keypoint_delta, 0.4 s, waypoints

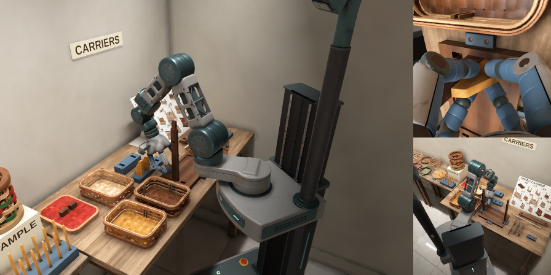R -145 776 1112, 39 90 -20, -25 31 92, 17, tips 0 -18 156, 18 0 157, 0 18 157, -18 0 157. Base. Camera 1646, 1 49 87, 100 -2 0

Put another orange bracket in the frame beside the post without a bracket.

R490480504504496488496504516t500490500i510500500m500510501r491500500 B500500500
